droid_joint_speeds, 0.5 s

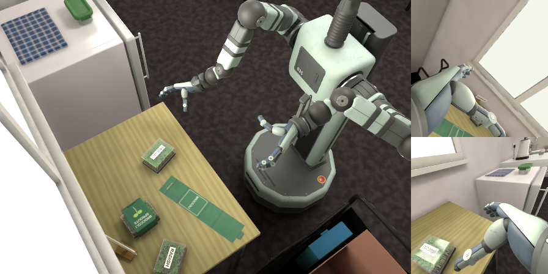R joints 133 -10 5 114 28 35 106, 606 -202 152, 74 37 -55, 40 -91 -7, 81, tips 13 -25 95, 18 103 95, 3 104 97, -11 104 93. L joints 149 59 68 128 66 35 69, 536 237 464, 83 -55 -8, -53 -83 13, 81, tips 12 31 88, 18 -110 90, 3 -110 91, -11 -111 88. Torso joints 681. Base. Camera 889 603 1297, -25 -45 -86, -88 47 0

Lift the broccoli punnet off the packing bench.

[-0.52, -0.05, 0.42, -0.96, 0.43, -0.43, -0.44, 0.00, 0.000, 0.000, 0.000, 0.000, 0.000, 0.000, 0.000, 0.000, 0.000, 0.000, 0.000, 0.000, 0.00, 0.00, 0.00, 0.00, 0.00, 0.00, 0.00, 0.00, 0.000, 0.000, 0.000, 0.000, 0.000, 0.000, 0.000, 0.000, 0.000, 0.000, 0.000, 0.000, -0.001, 0.000, 0.000, 0.000]
